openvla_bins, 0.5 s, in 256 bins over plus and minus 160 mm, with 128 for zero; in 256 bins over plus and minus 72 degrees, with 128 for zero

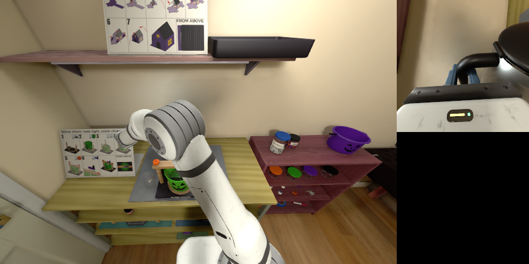R -185 -68 711, 48 -42 77, 20 91 37, 23. Base. Camera 728, 0 -79 -61

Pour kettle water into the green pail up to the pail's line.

131 128 122 132 127 130 23 128 128 128
